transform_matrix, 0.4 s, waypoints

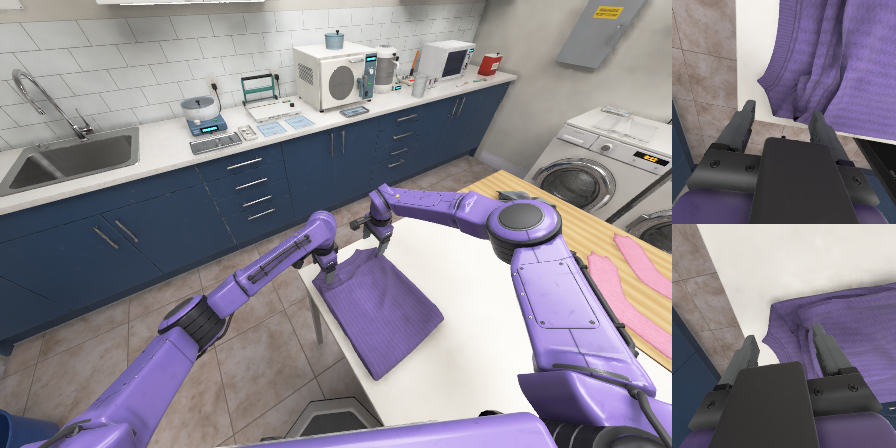R 616 -187 890, 3 2 -100, -90 -44 -3, 73. L 524 -1 890, 3 2 -100, -90 -44 -3, 73. Base. Camera 130 -7 1525, 68 -6 -73, -9 -100 0
right matrix: 0.442 -0.896 0.028 0.616 -0.897 -0.442 0.016 -0.187 -0.002 -0.032 -0.999 0.890; gripper: 0.073
left matrix: 0.442 -0.897 0.029 0.524 -0.897 -0.441 0.018 -0.001 -0.003 -0.034 -0.999 0.890; gripper: 0.073
base: 0.000 0.000 0.000

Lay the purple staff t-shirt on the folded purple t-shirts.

right matrix: 0.442 -0.896 -0.044 0.616 -0.897 -0.442 -0.020 -0.189 -0.001 0.048 -0.999 0.859; gripper: 0.077
left matrix: 0.442 -0.896 -0.044 0.521 -0.897 -0.441 -0.019 0.001 -0.002 0.047 -0.999 0.858; gripper: 0.077
